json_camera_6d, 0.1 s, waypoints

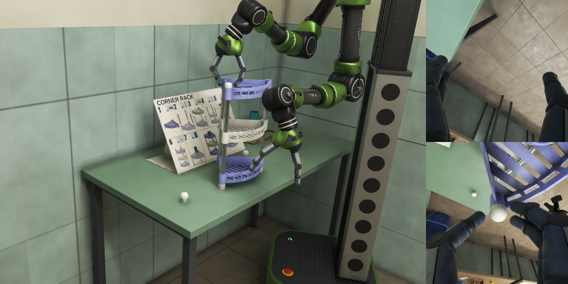R 50 -200 1359, -2 98 18, 100 3 -6, 34, tips 0 -25 145, 12 26 147, -12 25 147. L 193 99 1271, -32 94 14, 95 32 -2, 126, tips 0 75 145, 12 -74 147, -12 -74 147. Base. Camera 660, 5 -94 -34
{"right": {"position": [0.050, -0.200, 1.359], "rotation": [0.070, -0.180, 0.981, 0.997, 0.035, -0.065], "gripper": 0.034, "thumb": [0.000, -0.025, 0.145], "index": [0.012, 0.026, 0.147], "middle": [-0.012, 0.025, 0.147]}, "left": {"position": [0.193, 0.099, 1.271], "rotation": [0.063, -0.123, 0.990, 0.946, 0.322, -0.020], "gripper": 0.126, "thumb": [0.000, 0.075, 0.145], "index": [0.012, -0.074, 0.147], "middle": [-0.012, -0.074, 0.147]}, "base": [0.000, 0.000, 0.000]}

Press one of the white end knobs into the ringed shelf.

{"right": {"position": [0.049, -0.231, 1.349], "rotation": [0.070, -0.184, 0.980, 0.997, 0.032, -0.065], "gripper": 0.035, "thumb": [0.000, -0.025, 0.145], "index": [0.012, 0.025, 0.147], "middle": [-0.012, 0.026, 0.147]}, "left": {"position": [0.193, 0.099, 1.271], "rotation": [0.063, -0.121, 0.991, 0.946, 0.323, -0.021], "gripper": 0.126, "thumb": [0.000, 0.075, 0.145], "index": [0.012, -0.074, 0.147], "middle": [-0.012, -0.074, 0.147]}, "base": [0.000, 0.000, 0.000]}
